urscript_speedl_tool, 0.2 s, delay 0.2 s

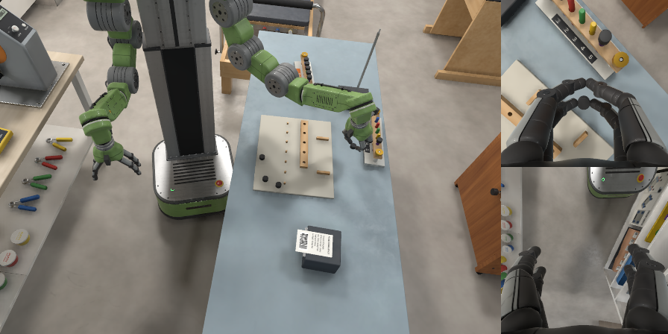R -423 1081 735, 0 100 0, 98 0 19, 126, tips 18 -74 147, 18 74 147, -18 74 147, -18 -74 147. L 450 1033 863, 27 94 20, 60 0 -80, 0, tips 18 8 146, 18 -5 146, -18 -18 146, -18 16 146. Base. Camera 1143, 4 82 58, 100 -5 0

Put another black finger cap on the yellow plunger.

speedl(in_tool([0.000, 0.000, 0.000, 0.00, 0.00, 0.00]), a=5) # right
rq_move(0) # right
set_thumb([0.000, 0.000, 0.000]) # right
set_index([0.000, 0.000, 0.000]) # right
set_middle([0.000, 0.000, 0.000]) # right
set_ring([0.000, 0.000, 0.000]) # right
speedl(in_tool([0.215, 0.037, 0.038, 0.13, 0.01, -0.37]), a=5) # left
rq_move(255) # left
set_thumb([0.000, 0.000, 0.000]) # left
set_index([0.000, 0.000, 0.000]) # left
set_middle([0.000, 0.000, 0.000]) # left
set_ring([0.000, 0.000, 0.000]) # left
set_base([0.000, 0.000, 0.00])
